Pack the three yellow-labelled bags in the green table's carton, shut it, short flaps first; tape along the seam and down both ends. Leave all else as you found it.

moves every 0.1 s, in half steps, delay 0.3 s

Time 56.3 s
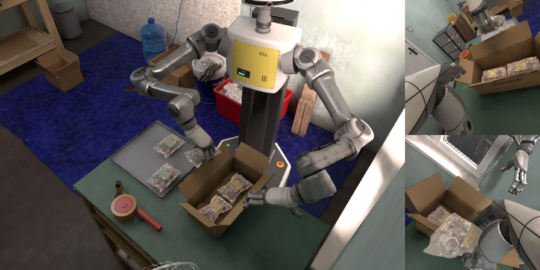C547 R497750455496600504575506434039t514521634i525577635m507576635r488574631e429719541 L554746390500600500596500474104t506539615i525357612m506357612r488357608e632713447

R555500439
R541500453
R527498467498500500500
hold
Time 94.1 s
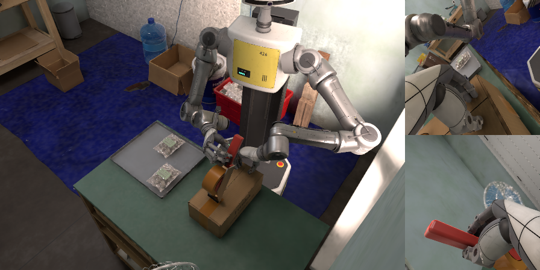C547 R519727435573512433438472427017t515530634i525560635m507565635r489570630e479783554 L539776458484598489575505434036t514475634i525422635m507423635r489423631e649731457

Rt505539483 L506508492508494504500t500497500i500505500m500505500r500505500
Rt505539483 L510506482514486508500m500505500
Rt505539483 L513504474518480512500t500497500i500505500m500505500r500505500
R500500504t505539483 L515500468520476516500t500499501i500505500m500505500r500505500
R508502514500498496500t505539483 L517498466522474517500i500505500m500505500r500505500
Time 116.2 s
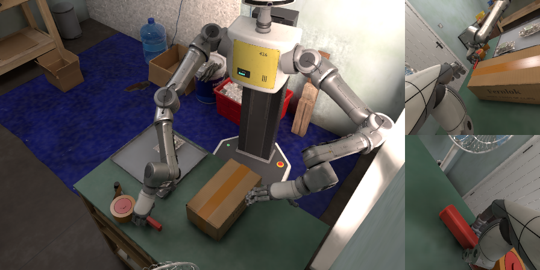C547 R432801413484598508460501408021t515527634i522566636m507563636r488558629e455731520 L556758404483599500599517500104t506539615i525358612m506357613r489357608e657718457

Rt500497500i502507499m500509499r500512502
R498498506t500501500i502503500r500509501
Rt501504500m499502500
R500498506
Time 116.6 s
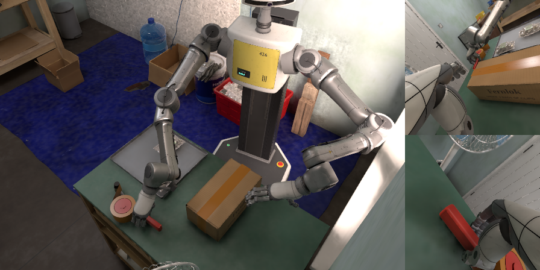C547 R432802413484598508460501408031t514524634i523572635m507570635r488567630e455731520 L556758403483598500598517500104t506539615i525358612m506357613r489357608e657718457

hold
hold
Rt500498500i500502500m500503500r500503500
Rt499495500i500506500m500506500r500507500
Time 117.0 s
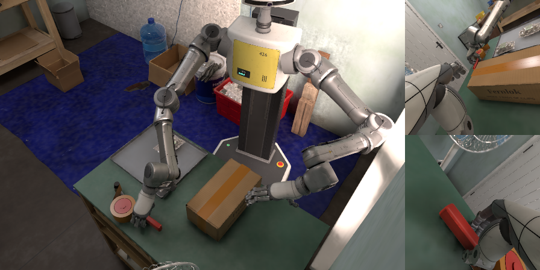C547 R432802413484598508460501408030t515527634i524574636m506574635r488574631e455731520 L556758404483598500598517500104t506539615i525358612m506357613r489357608e657718457

Rt499493500i500508500m500508500r500508500
hold
hold
hold
R500490504t500499500i500501500m500501500r500501500
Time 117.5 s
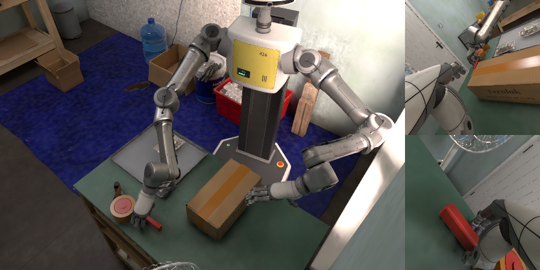C547 R432802413484598508460501408040t514523634i524579636m506579635r488580631e455731520 L556758403483598500598517500104t506539615i525358612m506357613r489357608e657718457

R500466504t499495500i500504500m500504500r500504500
R500438506t499493500i500507500m500507500r500507500
R500414506
R502400506502500500500t500499500i501500500m500500501r500501500
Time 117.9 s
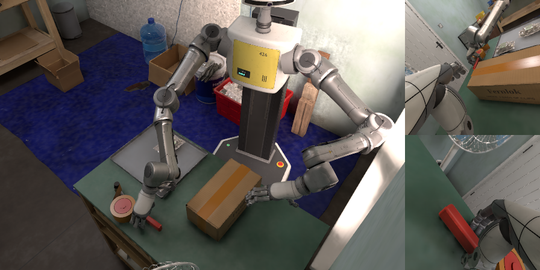C547 R432799413484598508460501408048t513519634i524583636m506583635r488583631e454730521 L556758403483598500598517500104t506539615i525358612m506357613r489357608e657718457

R508396514t500498500i500501500m500501500r500502500e472446505
R519402524t499495500i500505500m500504500r500505500e466448515
R527408533t499492500i500509500m500509500r500509500e466456519
R531420539t498490500i500511500m500511500r500510500e470462519
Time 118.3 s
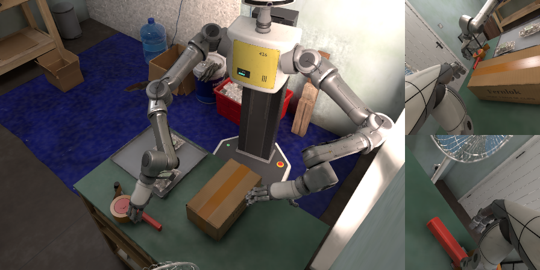C547 R433779414483598508460501408057t513514634i525587636m506587636r488588631e446720523 L556758403483598500598517500104t506539615i525358612m506357613r489357608e657718457

R527436537t498489500i500511500m500511500r500511500
R519454528t498489500i500511500m500511500r500510500
R510476516t498489499i500508500m500511500r500511500
Rt499491499i500506500m500510500r500510500
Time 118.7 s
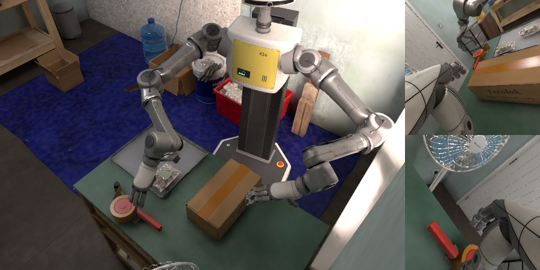C547 R439762422483598508460500408080t511503634i525600636m506599635r488600631e437711529 L556758404483598500598517500104t506539615i525358612m506357613r489357608e657718457

Ri500506499
R500498502
hold
hold
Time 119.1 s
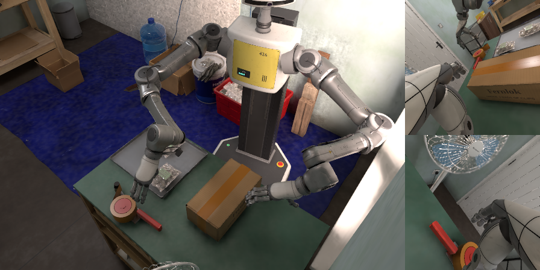C547 R440759423483598509460501408103t509491633i525609636m506611636r488612631e436710530 L556758403483598500598517500104t506539615i525358612m506357613r489357608e657718457

R500498502
hold
hold
hold
hold
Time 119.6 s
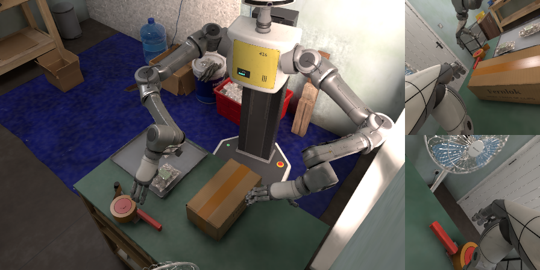C547 R440759423484598509460501408104t509490633i525612635m507613636r488613631e437710529 L556758404483598500598517500104t506539615i525358612m506357613r489357608e657718457

hold
hold
hold
hold
hold
hold
R500498502
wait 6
